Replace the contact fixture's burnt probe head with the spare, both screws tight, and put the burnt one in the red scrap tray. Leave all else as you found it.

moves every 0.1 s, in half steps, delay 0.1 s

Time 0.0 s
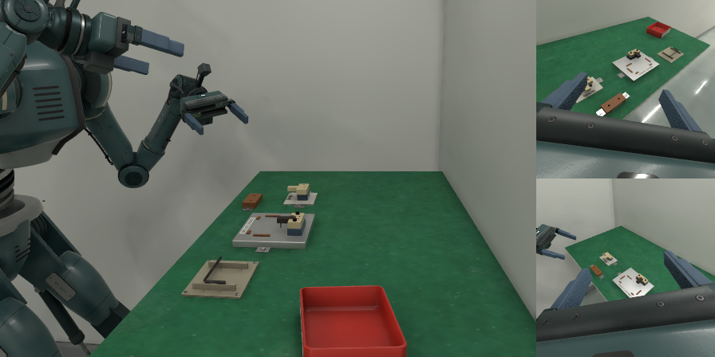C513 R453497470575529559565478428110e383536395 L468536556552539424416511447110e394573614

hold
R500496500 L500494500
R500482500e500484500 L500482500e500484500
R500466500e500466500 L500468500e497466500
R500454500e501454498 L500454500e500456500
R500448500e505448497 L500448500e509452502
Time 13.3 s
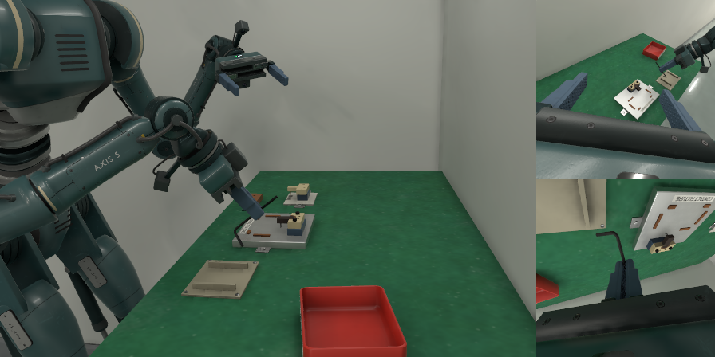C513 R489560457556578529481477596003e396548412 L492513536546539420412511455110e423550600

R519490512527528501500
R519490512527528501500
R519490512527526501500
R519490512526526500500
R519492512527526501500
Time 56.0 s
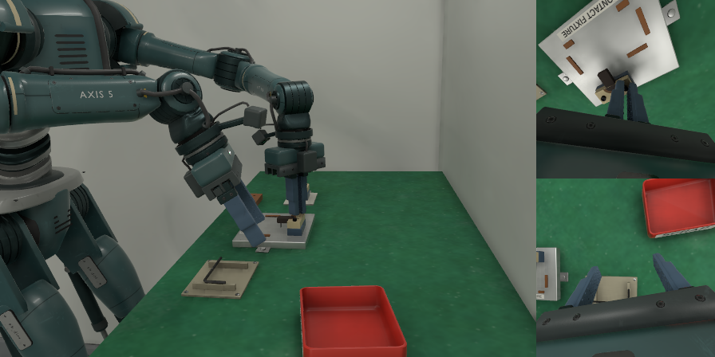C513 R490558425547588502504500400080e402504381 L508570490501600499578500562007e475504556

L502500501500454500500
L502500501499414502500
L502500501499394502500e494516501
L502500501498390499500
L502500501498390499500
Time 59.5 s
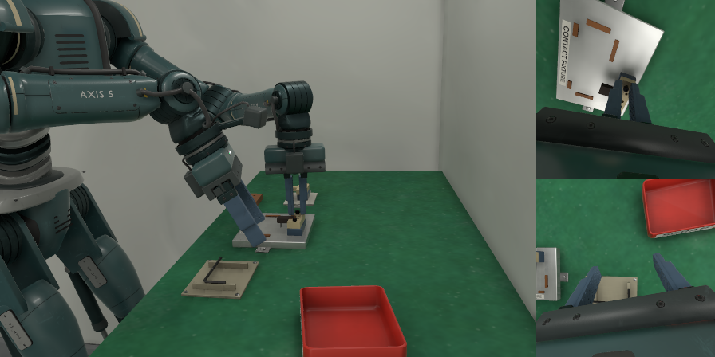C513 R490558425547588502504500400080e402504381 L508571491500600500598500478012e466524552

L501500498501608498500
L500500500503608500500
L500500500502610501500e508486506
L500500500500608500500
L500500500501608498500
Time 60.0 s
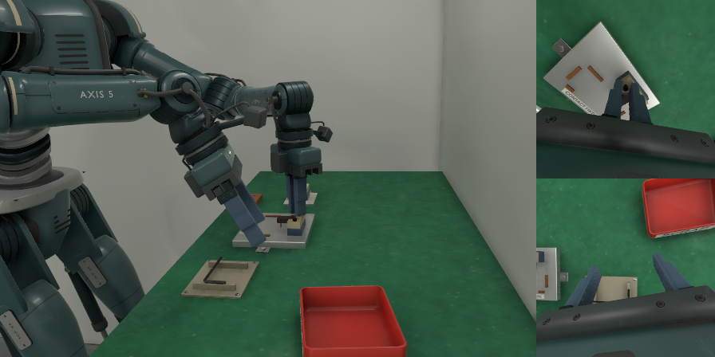C513 R490558425547588502504500400080e402504381 L508571491500600500542500409012e469520554

L500500500501608498500
L500500500503610500500
L500500500503610500500
L500500500500610500500
L500500500500608500500e505492504
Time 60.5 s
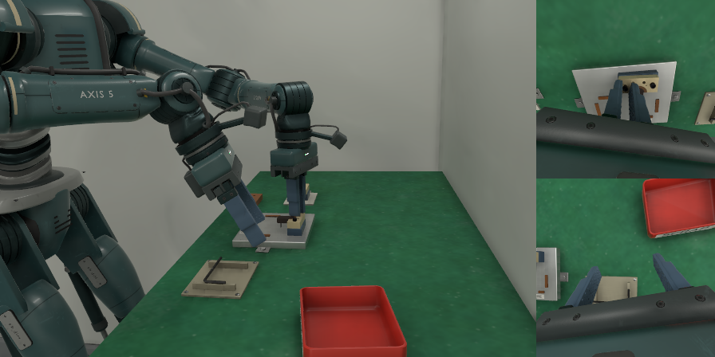C513 R490558425547588502504500400080e402504381 L508571490501600500446500416012e471515555

L500500500503608500500
L500500500503610500500
L500498500500602500500
L499500502500564500500
L502500501500522500500
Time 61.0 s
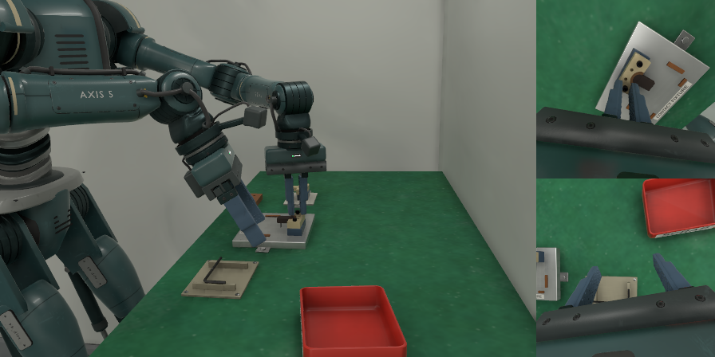C513 R490558425547588502504500400080e402504381 L508571491500600499400500496012e473512556

hold
L500500500500500500500
hold
L500498500
L501498498500500500488
L501498498
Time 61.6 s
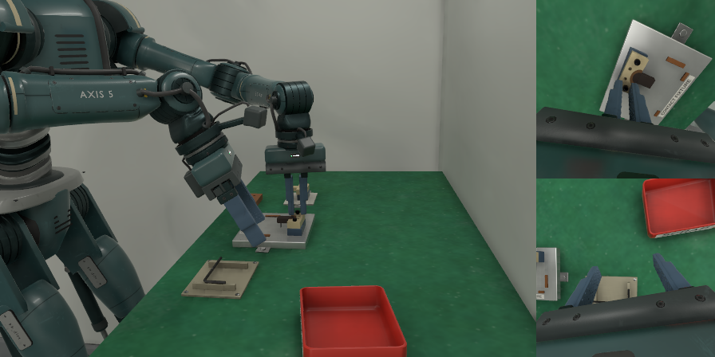C513 R490558425547588502504500400080e402504381 L508570491500600500400500500012e473511556

hold
hold
L501500498500492500500
L501500498500456500500
L501500498498416499500
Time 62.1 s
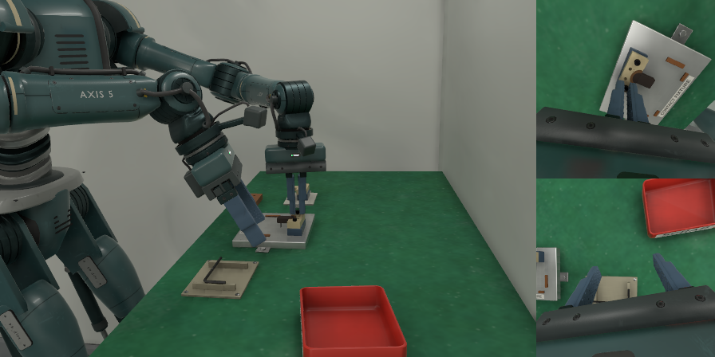C513 R490558425547588502504500400080e402504381 L508570491500600500400500498007e473511556

L501500498497396500500
L501500498497394500500
L501500498497392500500e491520495
L501500498498392499500
L501498498498392499500
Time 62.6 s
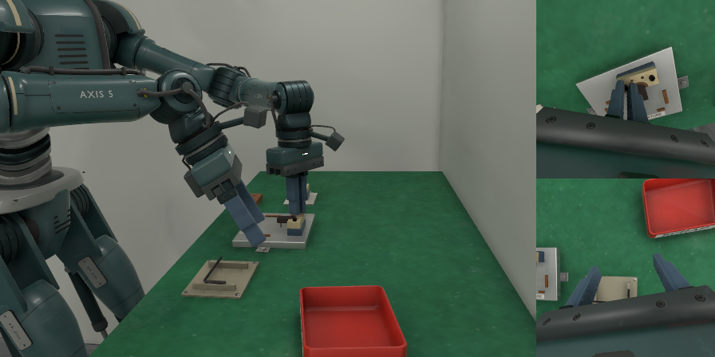C513 R490558425547588502504500400080e402504381 L508571491500600500438500421007e472515556

L501498498497394500500
L501498498497394500500
L501498498497394500500
L501498498497394500500
L501496498497394500500
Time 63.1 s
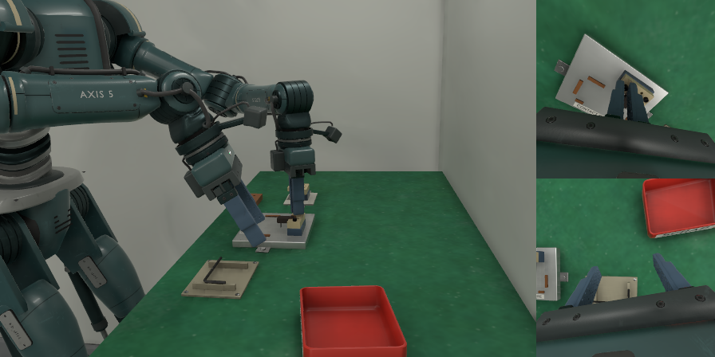C513 R490558425547588502504500400080e402504381 L508571491500600500533500405007e469519554

L501496498497394500500
L501496498498392499500
L501496498500394500500e484520488
L500498500499400502500
L499502502499438502500
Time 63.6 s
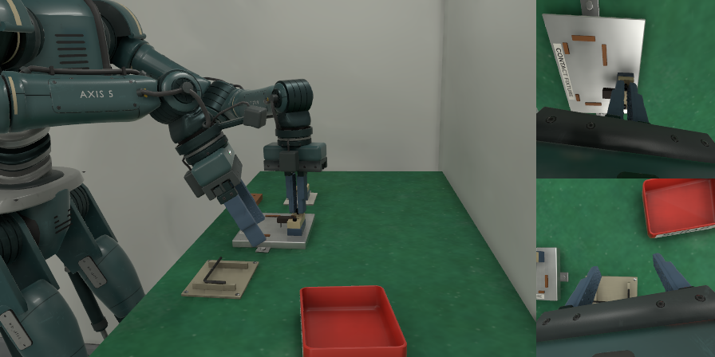C513 R490558425547588502504500400080e402504381 L508570490501600499597499476007e467523552

L499500502500478500500
L499500502500496500500
L500500500
hold
L500496500
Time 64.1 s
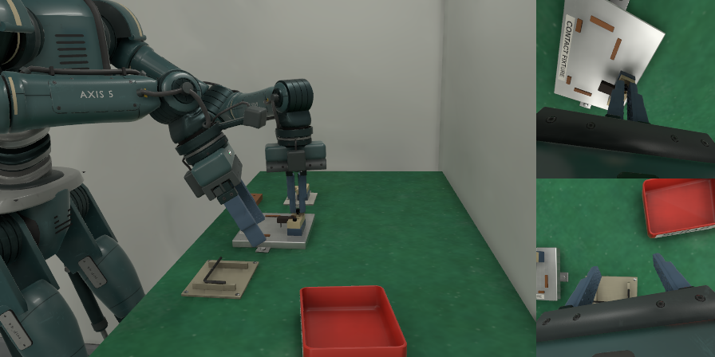C513 R490558425547588502504500400080e402504381 L508570491500600499600500504007e466525552

L500492500
L500484500
L499478502
L498476506500504500500
L495478513500510500500
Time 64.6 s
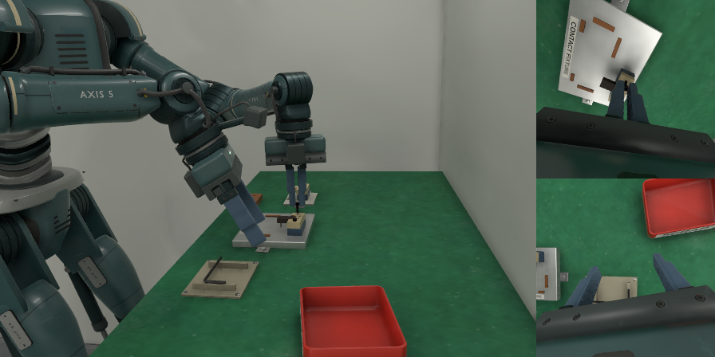C513 R490558425547588502504500400080e402504381 L508566491500600499600500503007e466524552

L486480527500522500500
L478484544502532501500
L475488552502536501500
L474492553502538501500e507494569
L475494552500538500500e510484571
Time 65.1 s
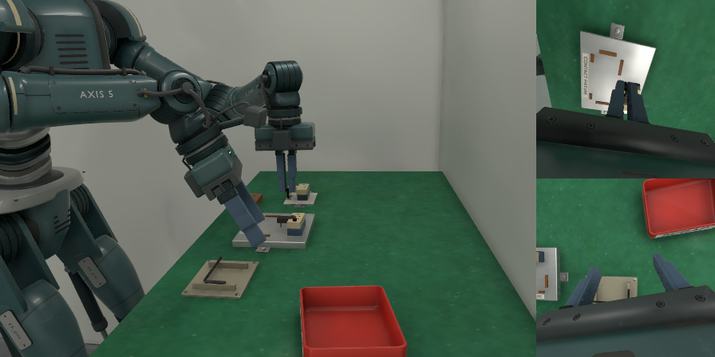C513 R490558425547588502504500400080e402504381 L503562501500600500597499478007e467525562

L477496553500538500500e507478572
L474500553502538501500e500484566
L475502552502538501500
L475502552502538501500
L475502552500538500500
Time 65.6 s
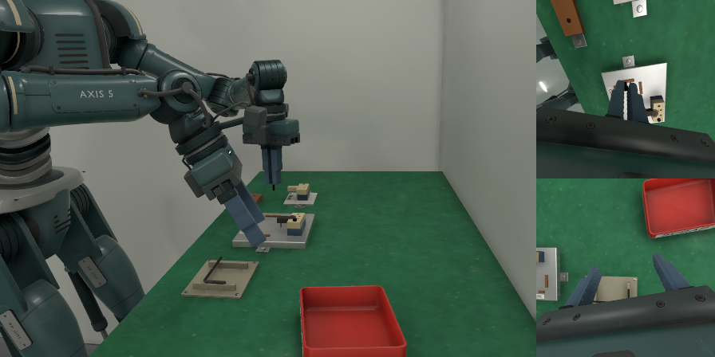C513 R490558425547588502504500400080e402504381 L496561515501600500583499445007e468521580

L475504552500538500500
L474506553502538501500
L477510553502538501500
L477512553500538500500
L475514552500538500500
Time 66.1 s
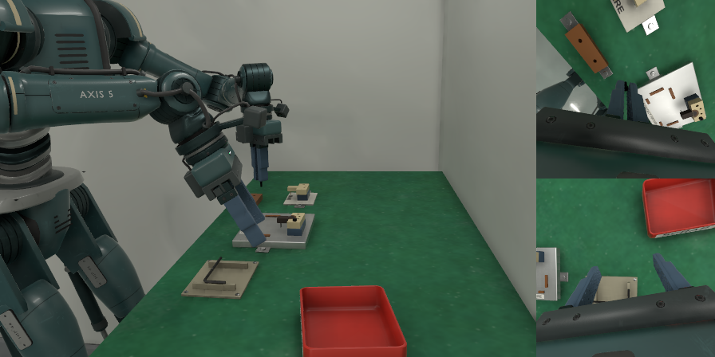C513 R490558425547588502504500400080e402504381 L489563529501600500558500419007e463520596

L473516550502536501500
L478518544502532501500
L483518535500526500500
L490518523500516500500
L495516509500506500500
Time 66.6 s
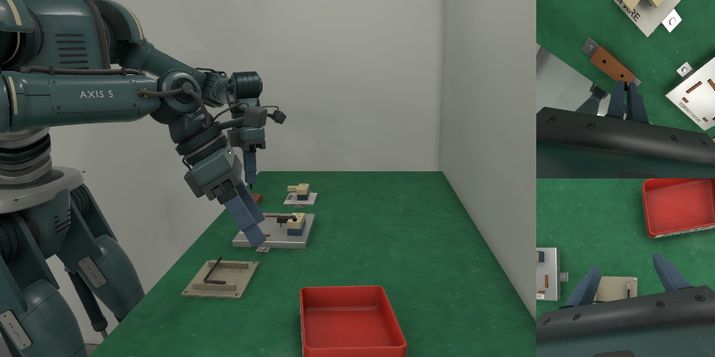C513 R490558425547588502504500400080e402504381 L483568541500600500531500405007e455518610

L499512502
L500508500
hold
hold
hold
L500504500
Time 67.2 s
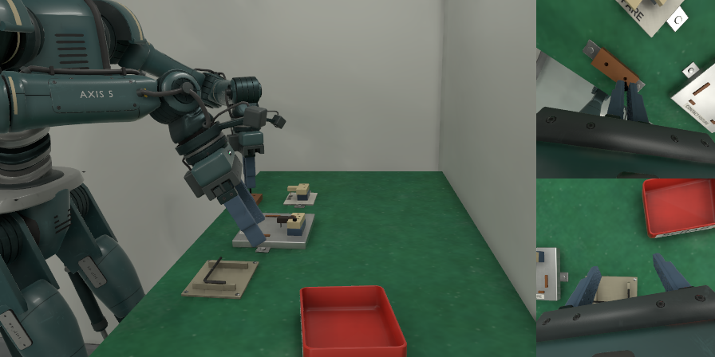C513 R490558425547588502504500400080e402504381 L483569541500600500531500405007e455518610

L500508500
L498514499
L498516499
L500518500
L500516500
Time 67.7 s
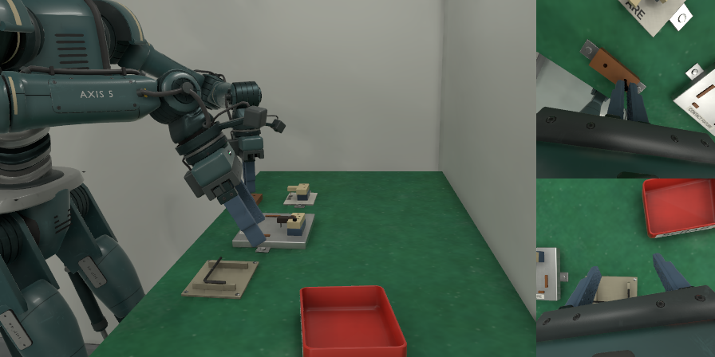C513 R490558425547588502504500400080e402504381 L483573541500600500531500405007e454519610

L498514499
L500512500
L500508500
L500506500
hold
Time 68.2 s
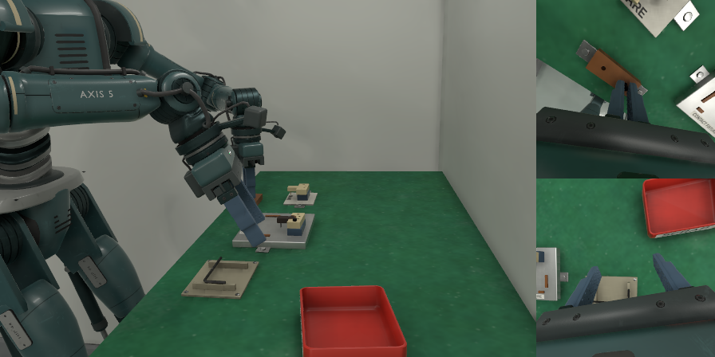C513 R490558425547588502504500400080e402504381 L483576541500600500531500405007e454520609

hold
hold
L500500500500502500510
L500500500500502500509
hold
hold
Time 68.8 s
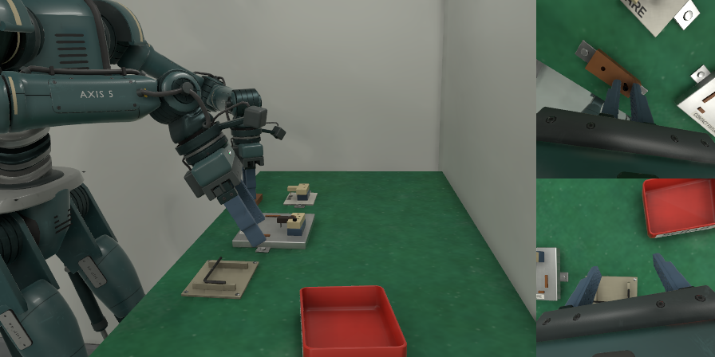C513 R490558425547588502504500400080e402504381 L483576541500600500530500405016e454520609

hold
hold
L500494500
L500486500
L507476485500512500500
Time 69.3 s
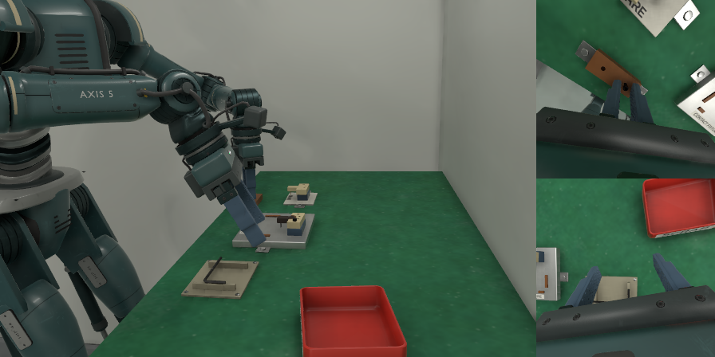C513 R490558425547588502504500400080e402504381 L483576541500600500530500405016e454520609

L516466460500534500500
L525462433500562500500
L533464412501590498500
L536470401501606498500
L539476398501610498500
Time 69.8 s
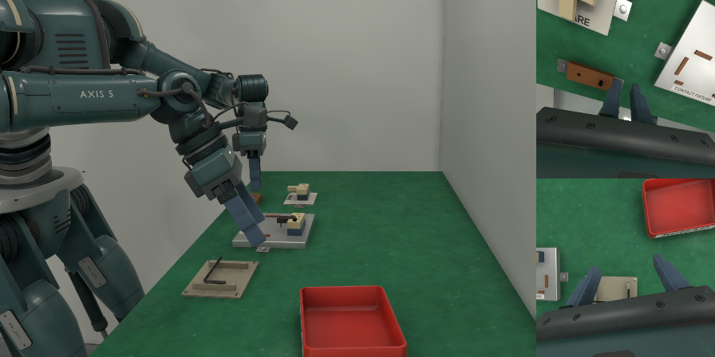C513 R490558425547588502504500400080e402504381 L488567528500600500487500401016e463518598

L538480396501612498500
L538484396501612498500
L538490396500612500500
L541498395500614500500
L537506404501614498500
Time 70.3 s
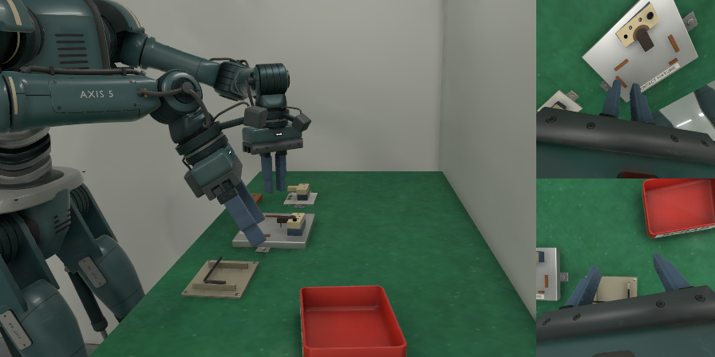C513 R490558425547588502504500400080e402504381 L499562500500600500408500460016e474510570

L531512418500612497500
L523516442498598499500
L512518469500576500500
L504516488500550500500
L501510498498522499500
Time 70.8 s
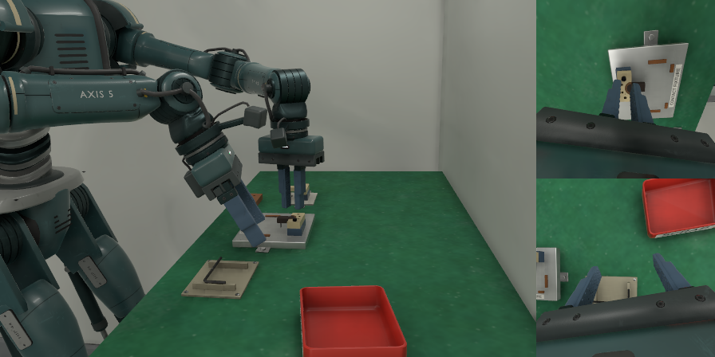C513 R490558425547588502504500400080e402504381 L506565481500600500413500550016e474505548

hold
L500504503500500500500
L500502500
hold
hold
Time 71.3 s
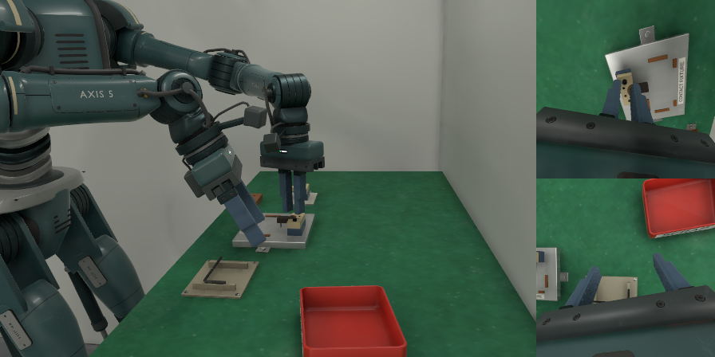C513 R490558425547588502504500400080e402504381 L506567481500600500419500558016e473505547

hold
L500508500500500500496
L500516497
L500518497
L500512500
L499508502
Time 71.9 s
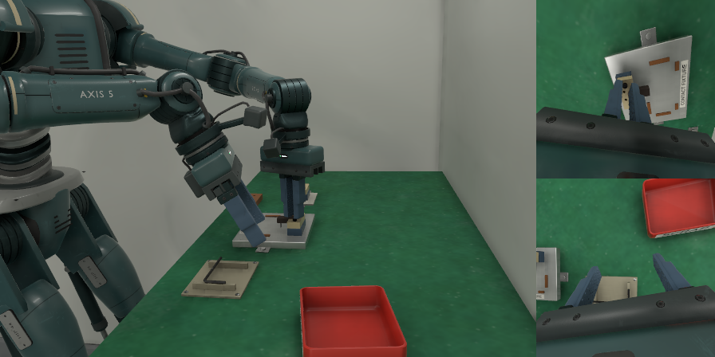C513 R490558425547588502504500400080e402504381 L506569480500600500419500558012e473506546

L500506500
L500504500
hold
L500500500500500500488
hold
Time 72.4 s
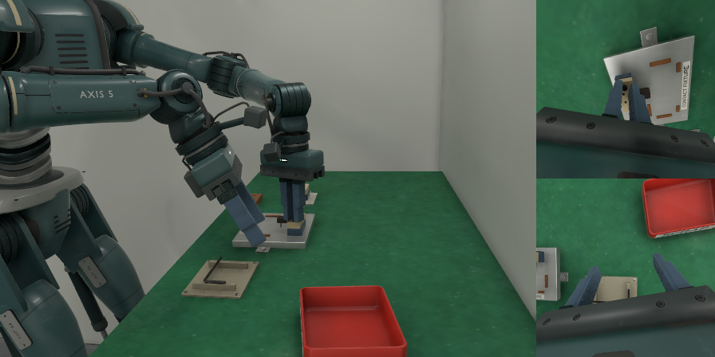C513 R490558425547588502504500400080e402504381 L506571481500600500419500558012e473507546

hold
hold
L499500502500492500500
L499500502499458502500
L499500502499418502500e496514502
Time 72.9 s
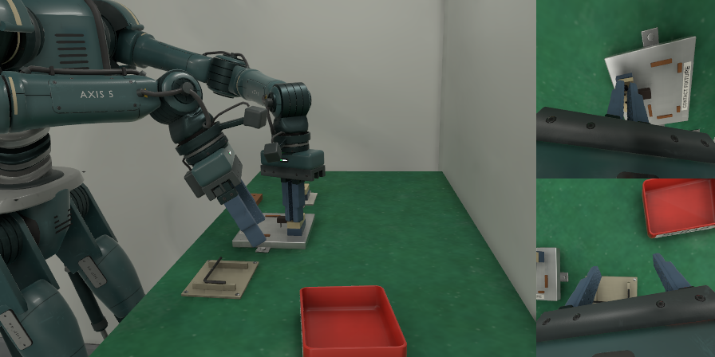C513 R490558425547588502504500400080e402504381 L506571480500600500415500553007e473507546

L499500502500398500500
L497500500500394500500
L497500500499396502500
L497500500499396502500
L496500502499394502500
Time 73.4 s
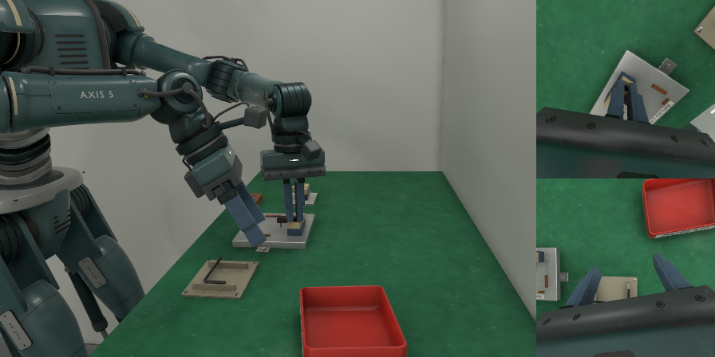C513 R490558425547588502504500400080e402504381 L506571480500600499403500474007e472510546

L496500502499396502500
L496500502499396502500
L496500502499394502500
L497500500500394503500
L497500500500396503500e491516493
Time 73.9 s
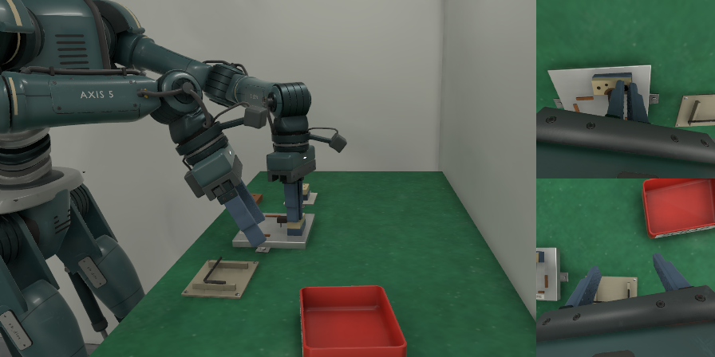C513 R490558425547588502504500400080e402504381 L507571481501600499476499403007e471513546

L497500500499396502500
L497500500499396502500
L496500499499394502500
L496500499499394502500
L496500499499396502500
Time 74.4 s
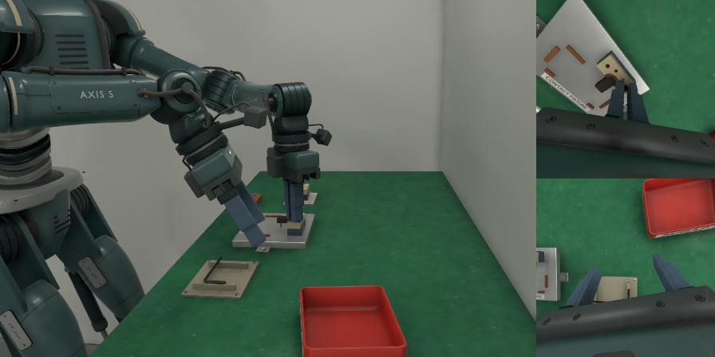C513 R490558425547588502504500400080e402504381 L506571481500600499559499419007e469516545

L496500499499396502500
L497500500499396502500
L497500500499402502500
L497500500499438502500
L497500500499476502500
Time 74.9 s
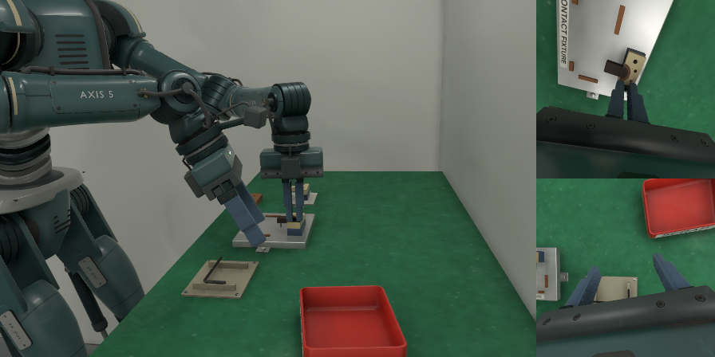C513 R490558425547588502504500400080e402504381 L506571481500600500600500506007e467520544

hold
hold
L497500500500502500510
L497500500500502500505
hold
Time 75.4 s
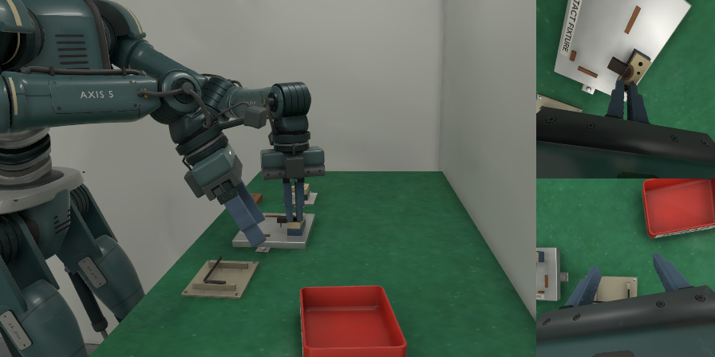C513 R490558425547588502504500400080e402504381 L506571481500600499599500511008e467520545

hold
L501498498502506501500
L501498498502544501500
L498500499501586498500
L500502500501604498500
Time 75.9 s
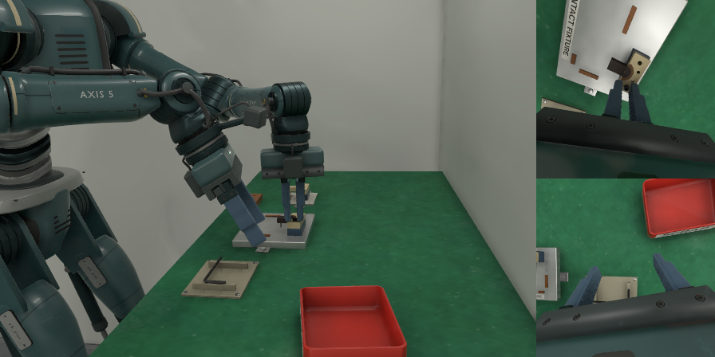C513 R490558425547588502504500400080e402504381 L506571481500600500600500497012e467519544

L500500500500608500500e505492504
L502500501500608500500
L499500502501608498500
L500500500501608498500
L500500500503608500500
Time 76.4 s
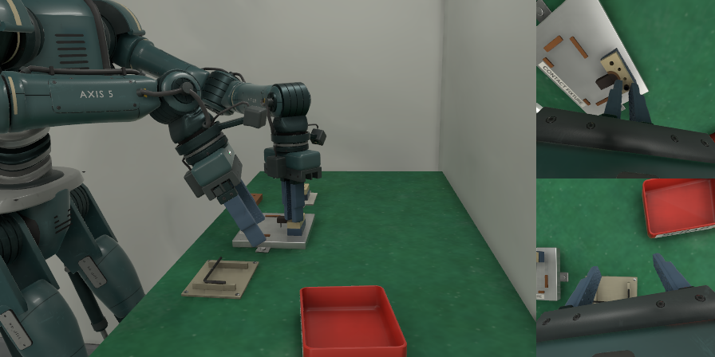C513 R490558425547588502504500400080e402504381 L506571481500600499553499415012e469516546

L500500500503608500500
L500500500500608500500
L500500500500608500500
L500500500500608500500
L500500500501608498500e504496498
